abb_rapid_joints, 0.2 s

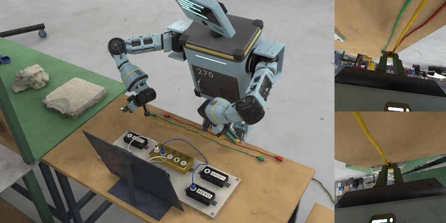R joints 110 54 -131 126 -129 105 -18, 355 -422 64, 10 -75 -65, 99 13 1, 17. L joints 107 16 -124 123 -89 103 27, 268 213 62, -9 72 -69, -99 -12 0, 17. Torso joints 477. Base. Camera 1568 840 1419, -61 -48 -63, -57 82 -8
T_ROB_R: MoveAbsJ [110.5,54.3,-131.1,125.7,-128.9,105.1,-17.8], vmax, fine, tool0;
T_ROB_R: g_MoveTo 16.7;
T_ROB_L: MoveAbsJ [106.8,16.2,-124.3,123.4,-89.2,103.2,26.5], vmax, fine, tool0;
T_ROB_L: g_MoveTo 16.7;
Set_torso [476.7];
Set_base [0.0,0.0,0.0];

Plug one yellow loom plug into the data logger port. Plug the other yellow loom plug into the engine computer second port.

T_ROB_R: MoveAbsJ [116.0,57.7,-127.2,132.5,-122.3,107.6,-18.9], vmax, fine, tool0;
T_ROB_R: g_MoveTo 0.0;
T_ROB_L: MoveAbsJ [114.2,19.1,-121.1,131.1,-84.1,100.4,27.3], vmax, fine, tool0;
T_ROB_L: g_MoveTo 0.0;
Set_base [-0.1,-0.1,0.0];
